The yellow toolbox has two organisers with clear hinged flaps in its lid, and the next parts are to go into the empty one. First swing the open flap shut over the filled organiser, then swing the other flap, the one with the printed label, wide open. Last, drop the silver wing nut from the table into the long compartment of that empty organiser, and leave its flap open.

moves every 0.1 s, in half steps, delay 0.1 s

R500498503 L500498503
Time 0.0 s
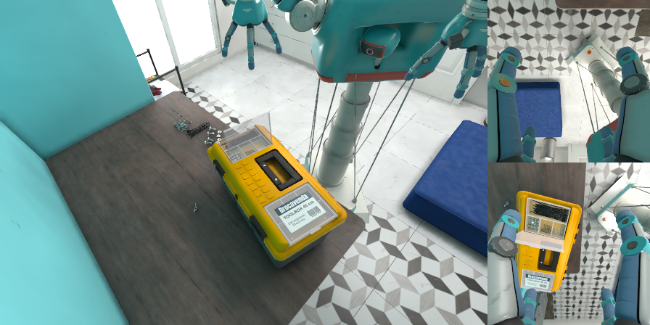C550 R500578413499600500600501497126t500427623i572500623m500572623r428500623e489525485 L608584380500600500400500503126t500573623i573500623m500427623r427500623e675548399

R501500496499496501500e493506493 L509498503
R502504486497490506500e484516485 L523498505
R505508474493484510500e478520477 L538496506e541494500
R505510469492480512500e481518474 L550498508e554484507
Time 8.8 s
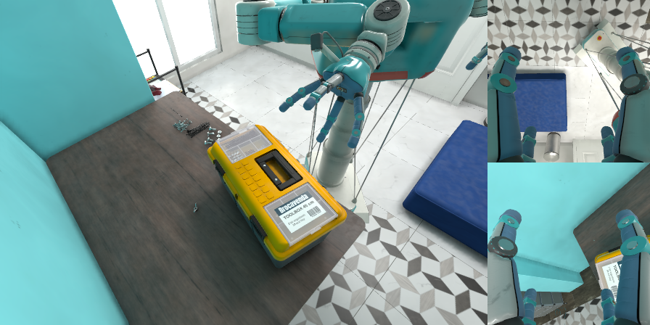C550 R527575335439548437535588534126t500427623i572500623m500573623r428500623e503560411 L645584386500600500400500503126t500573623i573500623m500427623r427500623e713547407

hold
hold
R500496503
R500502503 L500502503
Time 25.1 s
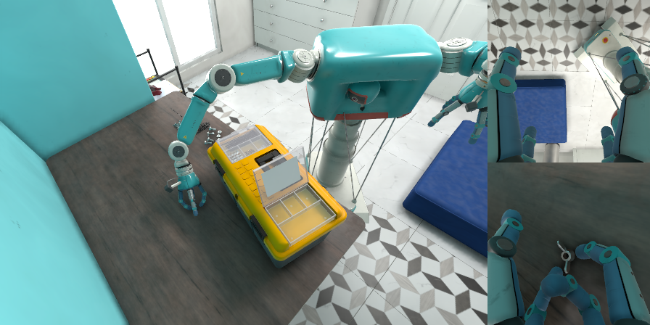C550 R440696365518579441477561575042t500427623i520500623m500483579r481500623e470617445 L645629386500600500400500503126t500573623i573500623m500427623r427500623e711603398

R500496500r499500501
hold
Rr499500501
R500498503
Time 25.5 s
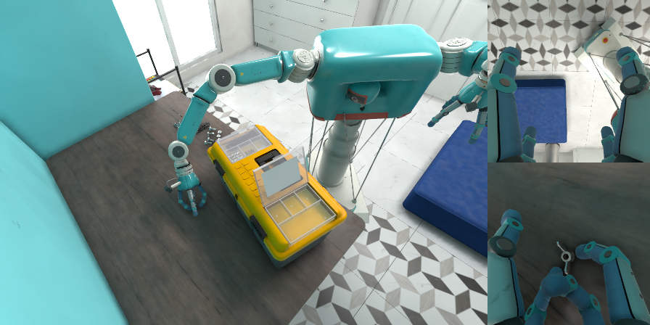C550 R440696365518579441477561575042t500427623i520500623m500483579r480500624e470617445 L645629386500600500400500503126t500573623i573500623m500427623r427500623e711603398

hold
hold
R500496500r500500499
R500494500
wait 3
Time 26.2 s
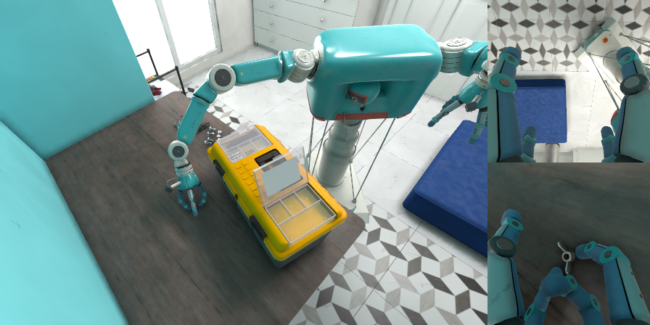C550 R440696365518579441477561576042t500427623i520500623m500483579r480500623e470617445 L645629386500600500400500503126t500573623i573500623m500427623r427500623e711603398

Ri494500501r506500501
Ri489500497r509500498
Ri489500496r510500497
Ri488500494r511500495
Ri489500495r510500496
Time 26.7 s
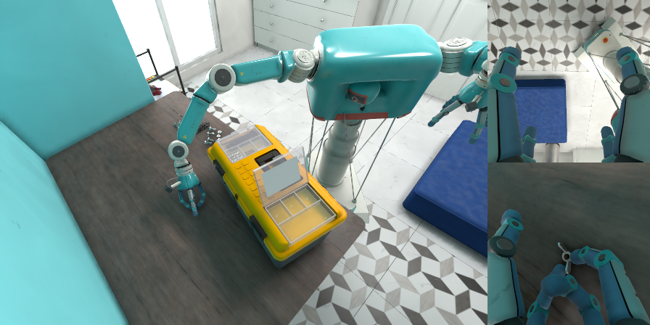C550 R440696365518579441477561576042t500427623i509500620m500483579r490500620e470617445 L645629386500600500400500503126t500573623i573500623m500427623r427500623e711603398

Ri490500496r509500496
Ri491500495r509500496
Ri490500494r510500495
hold
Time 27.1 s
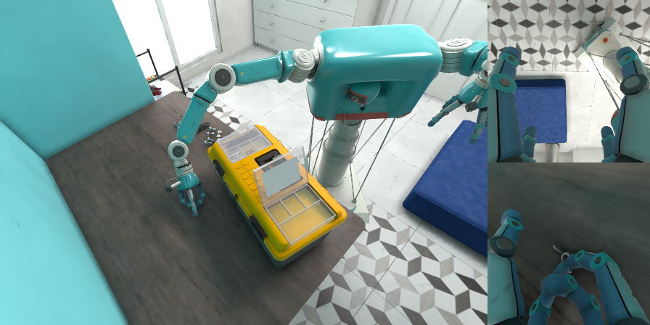C550 R440695365518579441477561576042t500427623i505500619m500483579r493500620e470617445 L645629386500600500400500503126t500573623i573500623m500427623r427500623e711603398

hold
R500480503
R500460503
R500436503500502500500
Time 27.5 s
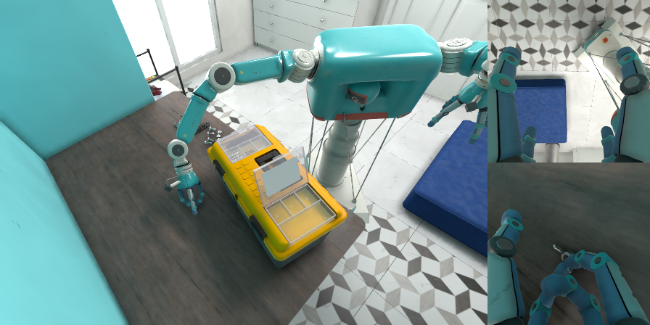C550 R440690365518579441477561576042t500427623i505500619m500483579r493500620e469615446 L645629386500600500400500503126t500573623i573500623m500427623r427500623e711603398

R502420504500504500500
R502402507500508500500
R503392508503512500500
R503386508503514500500
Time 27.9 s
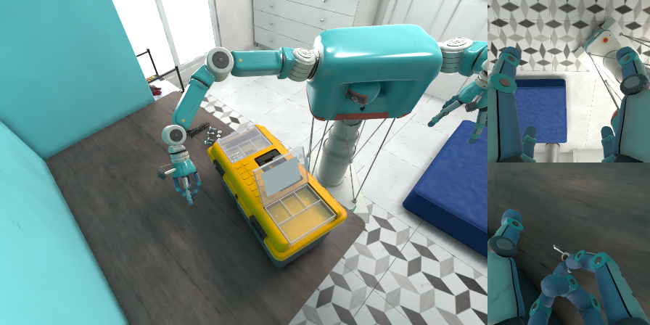C550 R440673366515579441481561577042t500427623i505500619m500483579r493500620e469605455 L645629386500600500400500503126t500573623i573500623m500427623r427500623e711603398

R506386508503514500500
R514388505503514500500
R525390499503516500500
R541396492503518500500
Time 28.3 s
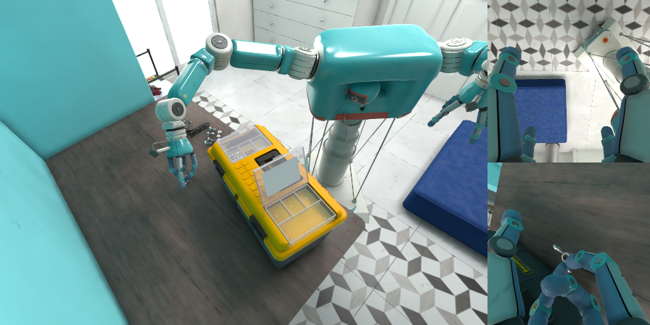C550 R444646367508581441491559580042t500427623i505500619m500483579r493500620e469600463 L645629386500600500400500503126t500573623i573500623m500427623r427500623e711603398

R552400486503520500500
R564410478503520500500
R576420475504520498500
R583428470504520498500
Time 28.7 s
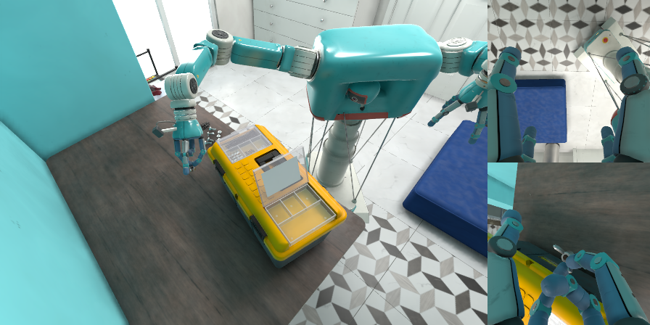C550 R456630363501582443501557582042t500427623i505500619m500483579r493500620e470597463 L645629386500600500400500503126t500573623i573500623m500427623r427500623e711603398

R587434469501520499500
R591440467501520499500
R592442466503520500500
R594442464503520500500
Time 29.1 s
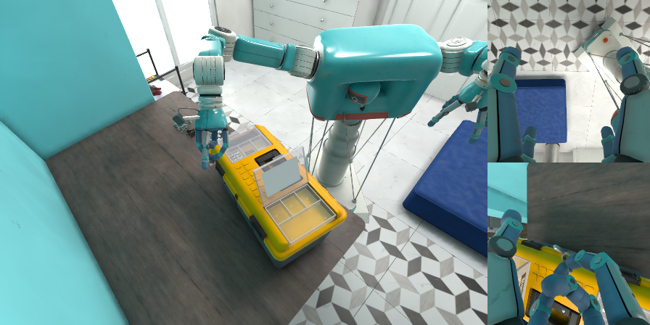C550 R475617356493583445513555582042t500427623i505500619m500483579r493500620e474590455 L645629386500600500400500503126t500573623i573500623m500427623r427500623e711603398

R592446466503518500500e541454445
R595454463503518500500e549452442
R598460457503518500500e557454436
R596474453503518500500
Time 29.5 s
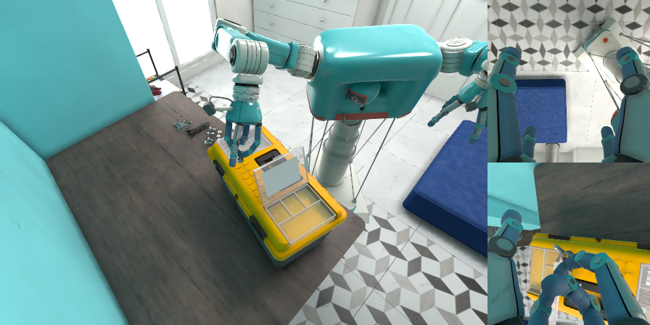C550 R498607346485585449526553581042t500427623i505500619m500483579r493500620e484580442 L645629386500600500400500503126t500573623i573500623m500427623r427500623e711603398

R596484450501516499500
R597496446501516499500
R596508445500514500500
R593518445501512501500
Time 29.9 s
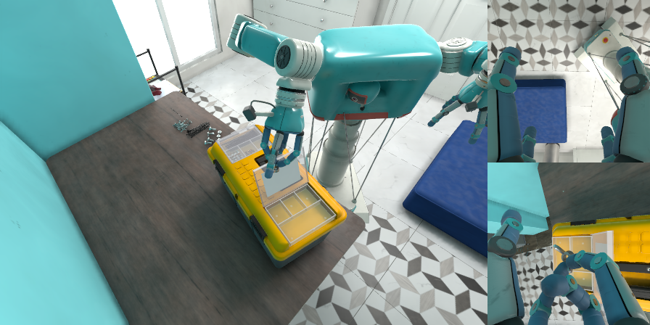C550 R518608334479586453535551578042t500427623i505500619m500483579r493500620e500576426 L645629386500600500400500503126t500573623i573500623m500427623r427500623e711603398

R586528446500510500500
R574550457500510500500e565510448
R556572470500508500500
R528586488
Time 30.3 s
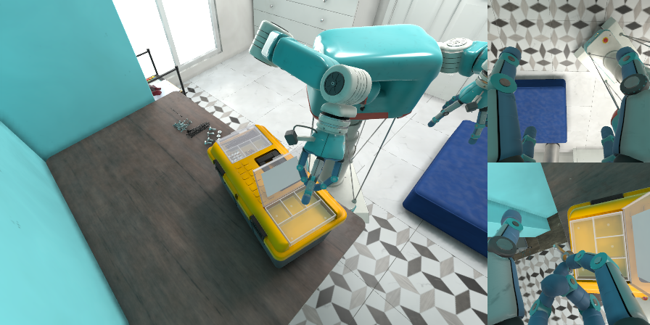C550 R532618326476586455540551577042t500427623i505500619m500483579r493500620e513578415 L645629386500600500400500503126t500573623i573500623m500427623r427500623e711603398

R507594501
R496590507
R496580507
R499560504
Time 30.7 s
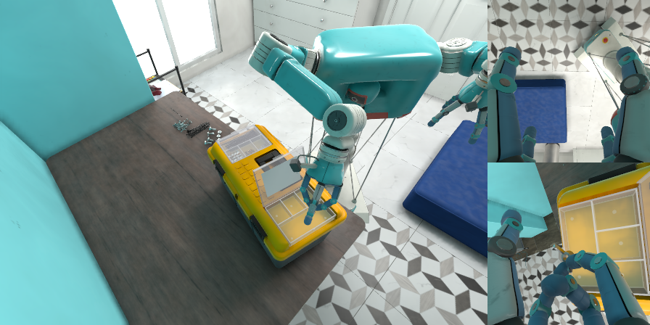C550 R532638326476586455540551576042t500427623i505500619m500483579r493500620e510584413 L645629386500600500400500503126t500573623i573500623m500427623r427500623e711603398

R499544504
R500522503
R500504503
hold
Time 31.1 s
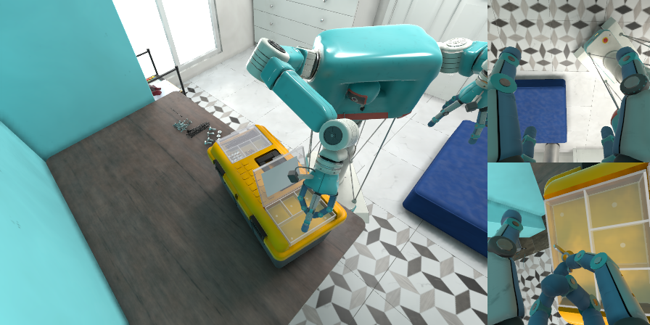C550 R532644326476586455540551576042t500427623i505500619m500483579r493500620e509586412 L645629386500600500400500503126t500573623i573500623m500427623r427500623e711603398

hold
Ri506500500r494500500
hold
hold
Ri506500500r494500500
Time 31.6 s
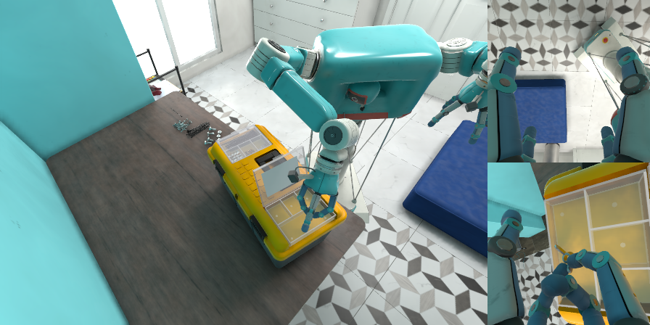C550 R532644326476586455540551576042t500427623i509500619m500483579r489500620e509586412 L645629386500600500400500503126t500573623i573500623m500427623r427500623e711603398

Ri509500503r491500502
Ri510500504r492500503
Ri507500504
hold
